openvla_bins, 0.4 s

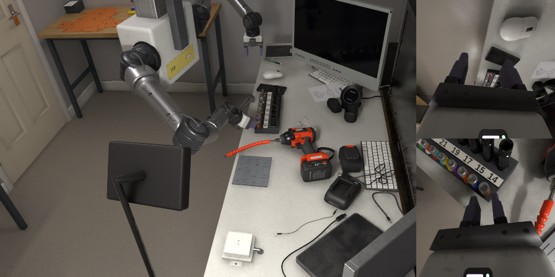R 193 -72 1696, 69 20 70, 56 46 -69, 25. L 241 -452 2001, 12 78 62, 97 3 -22, 64. Base. Camera 1091, -12 -77 -62

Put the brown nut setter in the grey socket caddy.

92 106 84 127 128 128 173 128 128 128 128 128 128 173 128 128 128
